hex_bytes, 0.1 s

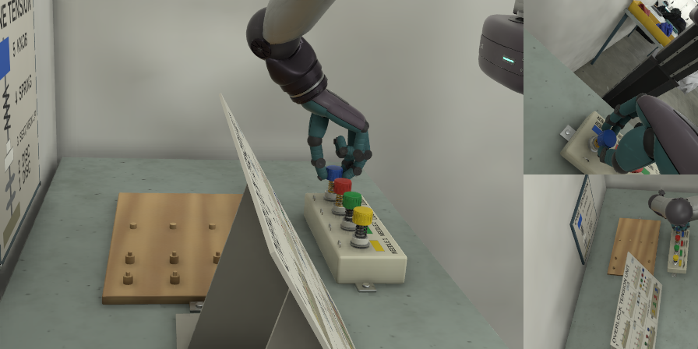R 130 347 1124, 0 100 0, 97 0 25, 20, tips 15 29 125, 24 64 126, 6 65 126, -10 40 66, -22 39 60. Base. Camera 423, 2 30 95, 100 -5 0

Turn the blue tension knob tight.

800800800802804A6BF4E8008008008008008008007EF7F5800800800800800800800800800
